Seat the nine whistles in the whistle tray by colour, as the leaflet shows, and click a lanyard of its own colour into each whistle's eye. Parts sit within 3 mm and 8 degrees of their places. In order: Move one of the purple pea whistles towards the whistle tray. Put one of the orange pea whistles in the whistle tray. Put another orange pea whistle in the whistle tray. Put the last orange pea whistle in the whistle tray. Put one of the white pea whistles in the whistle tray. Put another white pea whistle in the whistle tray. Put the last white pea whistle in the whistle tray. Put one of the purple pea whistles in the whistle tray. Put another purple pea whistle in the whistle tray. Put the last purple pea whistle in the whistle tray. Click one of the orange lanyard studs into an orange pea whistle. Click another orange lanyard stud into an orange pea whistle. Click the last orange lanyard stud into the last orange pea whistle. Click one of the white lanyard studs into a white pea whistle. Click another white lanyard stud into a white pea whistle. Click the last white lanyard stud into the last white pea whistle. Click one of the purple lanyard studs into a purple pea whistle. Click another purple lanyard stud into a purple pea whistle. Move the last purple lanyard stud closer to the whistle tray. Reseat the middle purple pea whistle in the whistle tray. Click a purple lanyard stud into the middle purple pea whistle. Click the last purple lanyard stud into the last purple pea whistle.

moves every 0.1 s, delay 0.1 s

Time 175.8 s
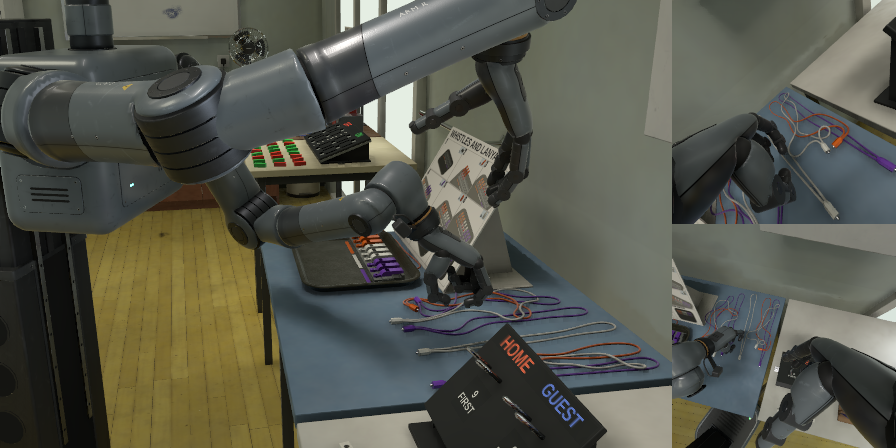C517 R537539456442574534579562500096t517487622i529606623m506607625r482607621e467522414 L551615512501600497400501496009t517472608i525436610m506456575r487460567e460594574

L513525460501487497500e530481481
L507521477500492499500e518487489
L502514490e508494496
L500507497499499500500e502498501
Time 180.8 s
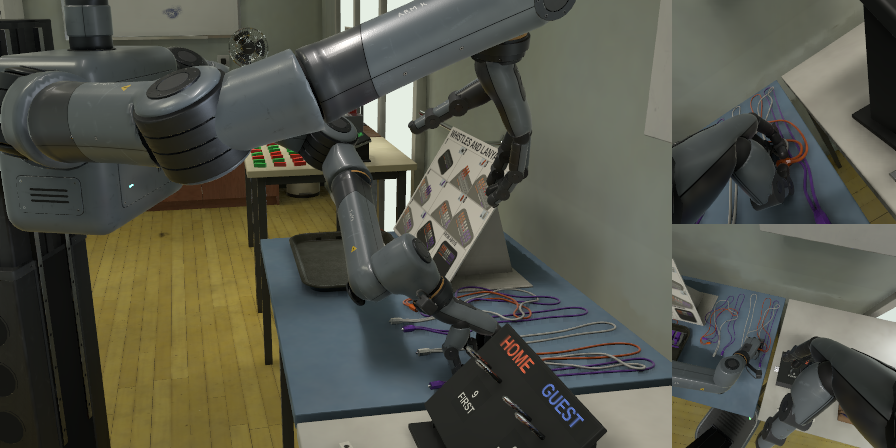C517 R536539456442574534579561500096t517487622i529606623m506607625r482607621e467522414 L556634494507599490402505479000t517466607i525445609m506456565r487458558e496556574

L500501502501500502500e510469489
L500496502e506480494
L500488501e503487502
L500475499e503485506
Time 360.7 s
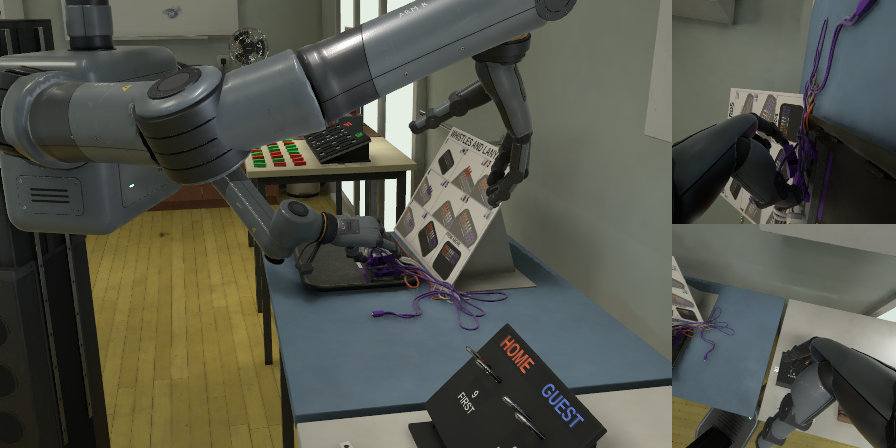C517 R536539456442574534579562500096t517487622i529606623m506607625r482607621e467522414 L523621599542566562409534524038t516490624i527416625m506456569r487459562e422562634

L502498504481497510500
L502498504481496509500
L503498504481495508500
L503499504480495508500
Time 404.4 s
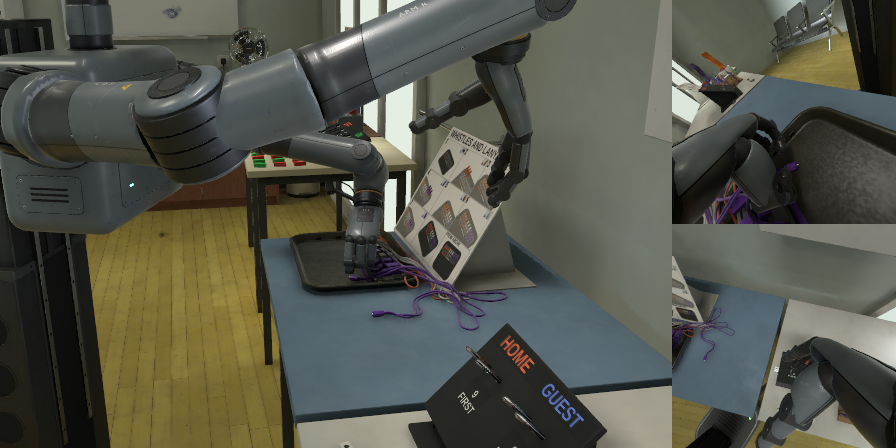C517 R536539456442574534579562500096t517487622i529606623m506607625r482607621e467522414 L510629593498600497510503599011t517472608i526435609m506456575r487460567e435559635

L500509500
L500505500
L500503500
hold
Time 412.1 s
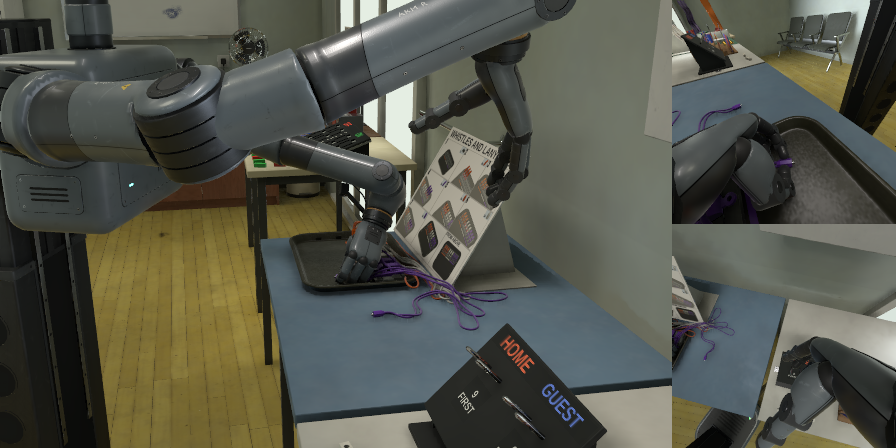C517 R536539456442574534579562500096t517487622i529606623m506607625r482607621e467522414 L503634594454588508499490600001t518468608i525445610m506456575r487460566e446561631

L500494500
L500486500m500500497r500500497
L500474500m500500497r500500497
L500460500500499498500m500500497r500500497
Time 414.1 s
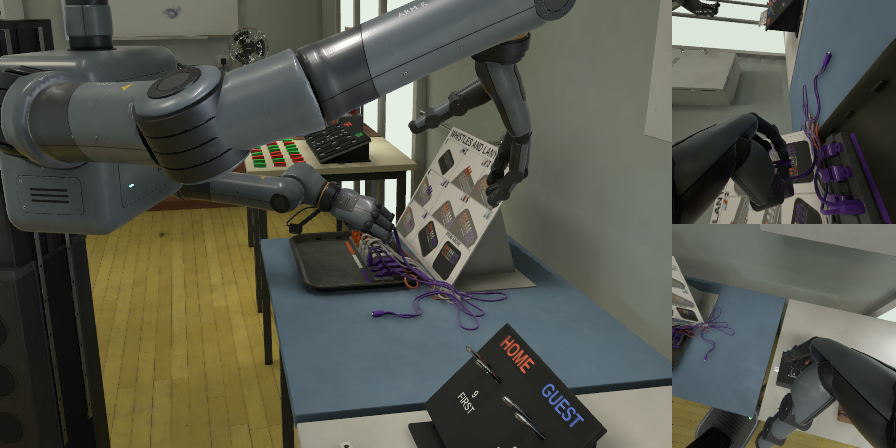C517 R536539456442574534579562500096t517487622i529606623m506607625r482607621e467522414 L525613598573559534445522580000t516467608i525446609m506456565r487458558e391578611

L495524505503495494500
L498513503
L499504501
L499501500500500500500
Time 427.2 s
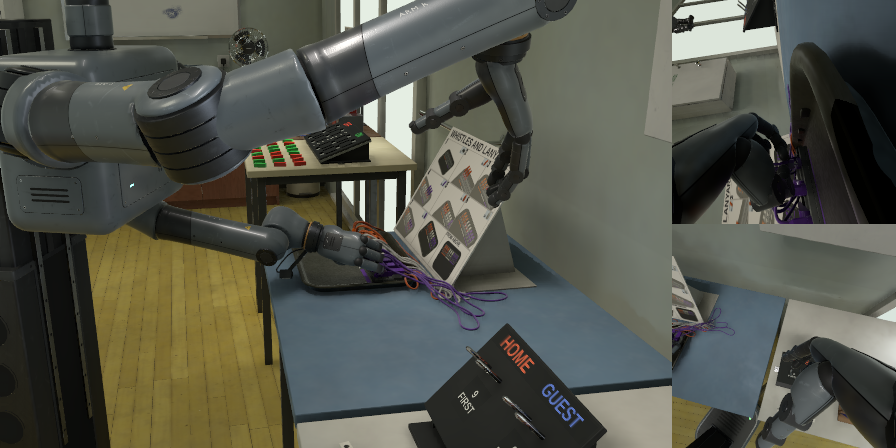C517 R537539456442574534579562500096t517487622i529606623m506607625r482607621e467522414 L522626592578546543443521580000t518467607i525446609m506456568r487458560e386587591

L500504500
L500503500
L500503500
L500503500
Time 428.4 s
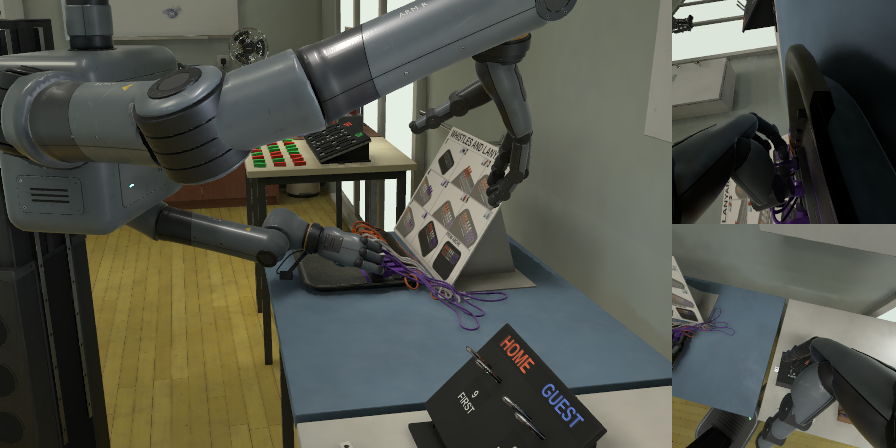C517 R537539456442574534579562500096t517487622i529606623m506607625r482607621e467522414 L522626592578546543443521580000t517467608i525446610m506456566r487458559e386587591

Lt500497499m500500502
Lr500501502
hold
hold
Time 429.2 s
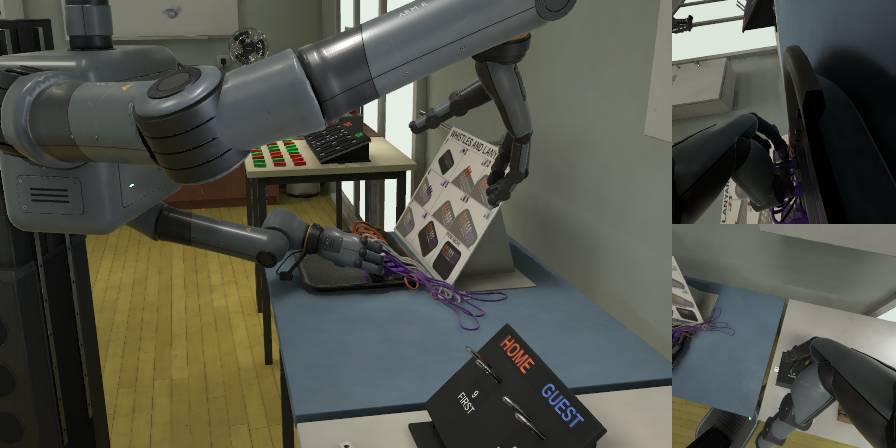C517 R536539456442574534579562500096t517487622i529606623m506607625r482607621e467522414 L522627592578546543443521580000t517467607i525446610m506456568r487458560e386587591

Lt500503500i501497500
L500500500t500504500i500496500
L497499499t500506500i501491499m500500502r500501503
L494498497t500503500m500500505r500501504
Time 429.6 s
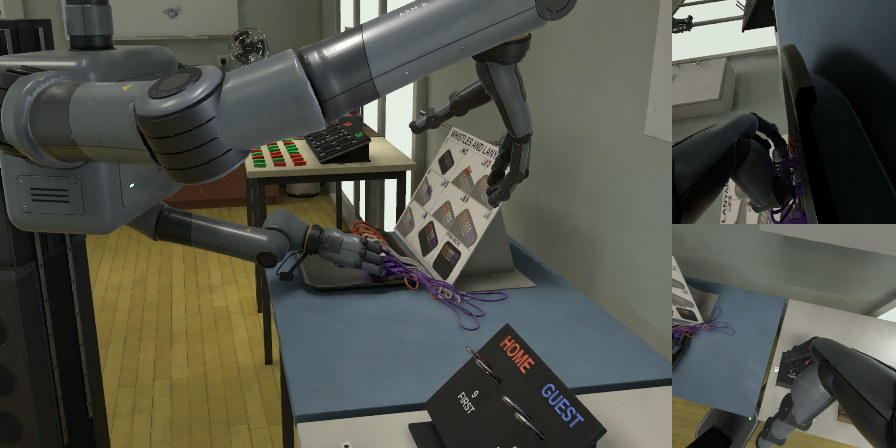C517 R537539456442574534579562500096t517487622i529606623m506607625r482607621e467522414 L522627592578546543443521580004t517470607i525443610m506456568r487458560e386587591

L491496495t500500501m500500505r500501505
L489495493t500498500i500499500m500500504r500501504
L486493492m500500503
L485491492
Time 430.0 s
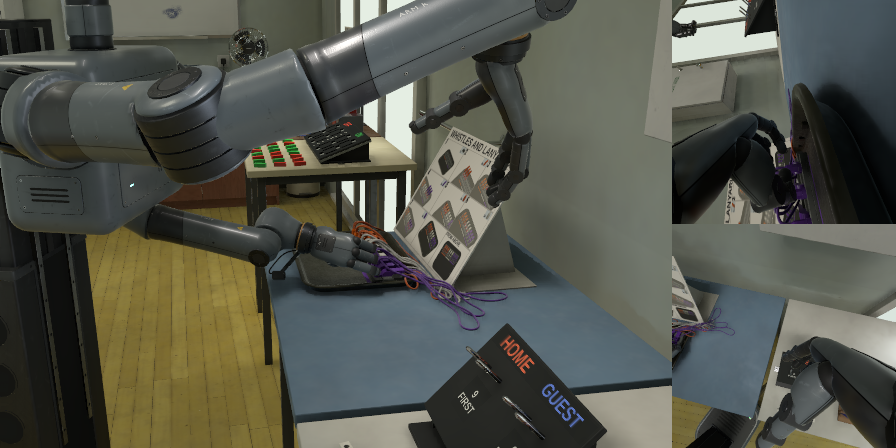C517 R537539456442574534579562500096t517487622i529606623m506607625r482607621e467522414 L517625589578546543443521580010t517472608i526436609m506456573r487460565e382586589

L490494495r500500501
L496498498
hold
hold
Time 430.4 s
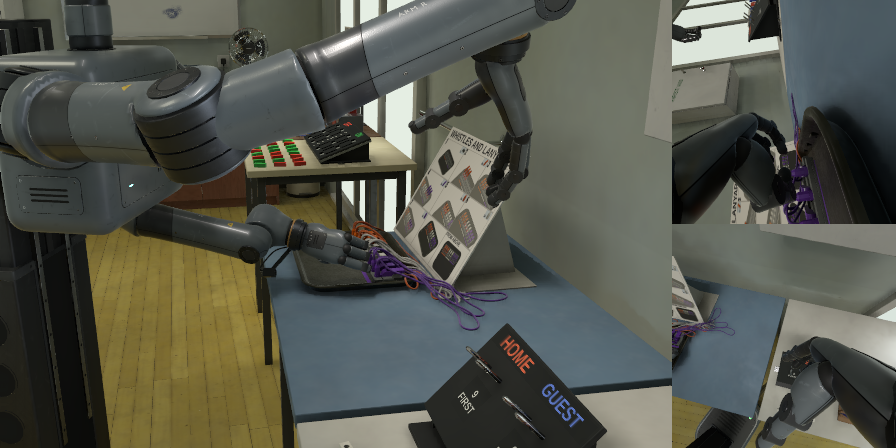C517 R536539456442574534579562500096t517487622i529606623m506607625r482607621e467522414 L514623588578546543443520580009t517471607i526436609m506456575r487460567e378583587

L496494498500499500500t500504500i500497500
L491487498500497500500t500509501i501491500
L484479510500493500500t500513502i501486501
L479474526500489500500t500516508i501483508
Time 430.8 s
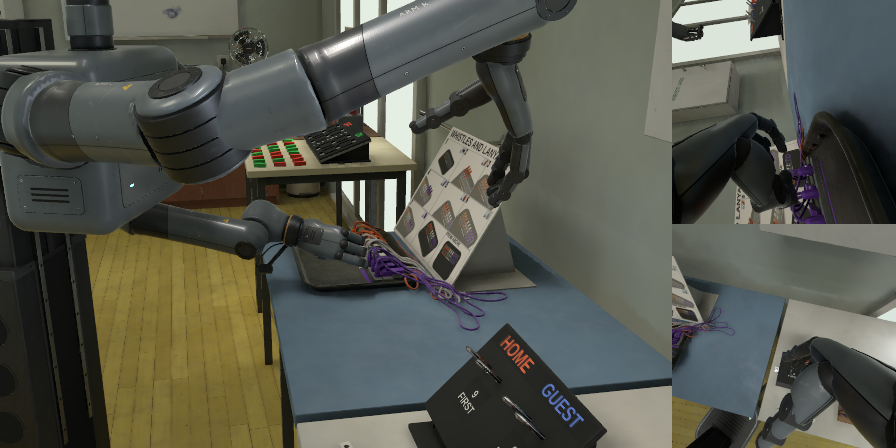C517 R537539456442574534579562500096t517487622i529606623m506607625r482607621e467522414 L511619588576546546441521578017t517476608i526431609m506456575r487460567e376582585

L478474541500485500500t500517513i501485514
L480477550500484500500t500512512
L482481549500485500500
L485483543501488499500i500498502
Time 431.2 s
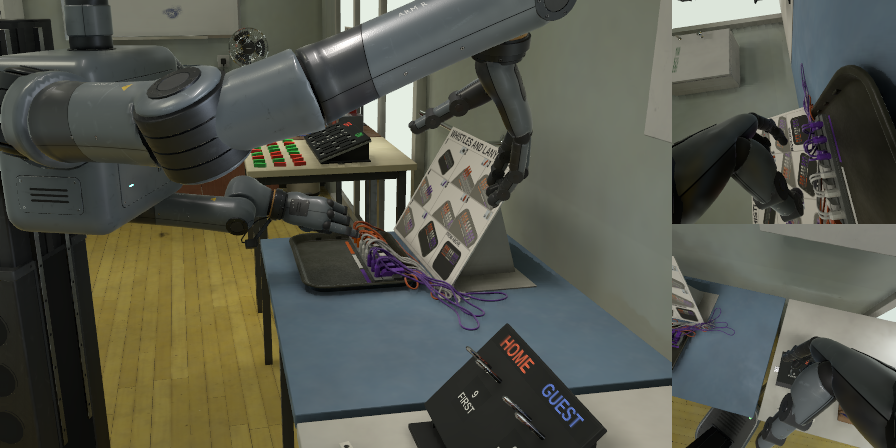C517 R536539456442574534579562500096t517487622i529606623m506607625r482607621e467522414 L502610604566547559427521565043t517494620i527413622m506456575r487460567e368576577

L490488529501492499500t500501501
L494494516500496500500
hold
L500499501
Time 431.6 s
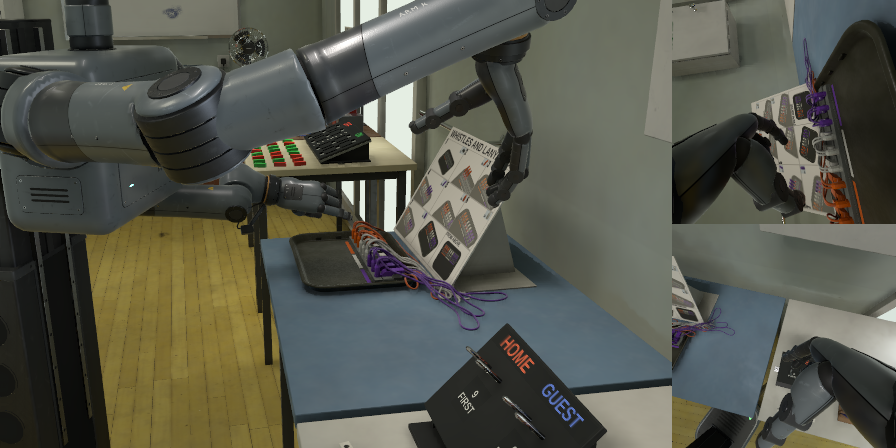C517 R536539456442574534579562500096t517487622i529606623m506607625r482607621e467522414 L497604618558546567420521556046t517496622i527411624m506456575r487460567e366575575

hold
L500500500
hold
hold
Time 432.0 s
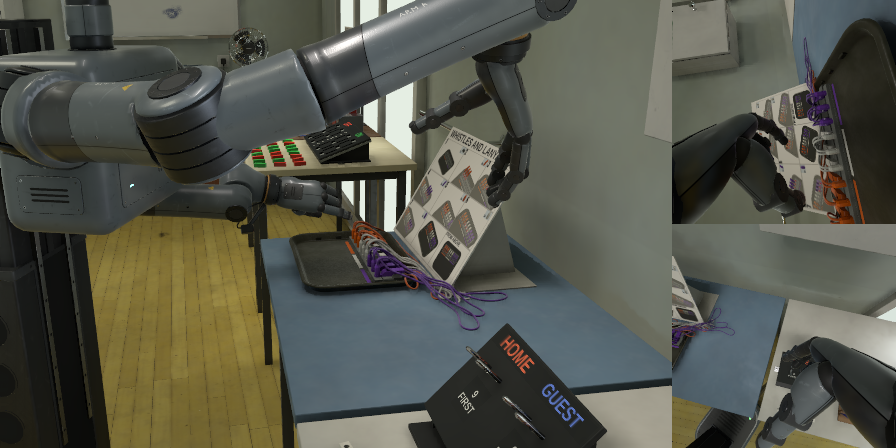C517 R537539456442574534579562500096t517487622i529606623m506607625r482607621e467522414 L497604618558546567420521556046t517496622i527411624m506456575r487460567e366575575

hold
hold
hold
hold
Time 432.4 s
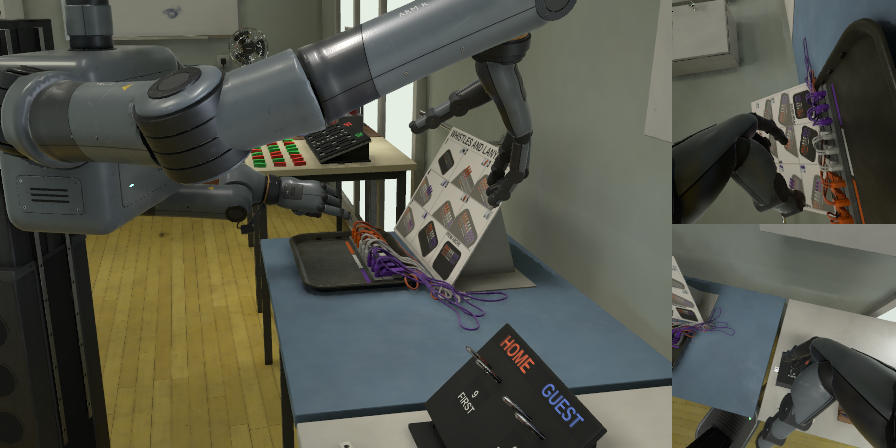C517 R537539456442574534579562500096t517487622i529606623m506607625r482607621e467522414 L497604618558546567420521556046t517496622i527411624m506456575r487460567e366575575

done
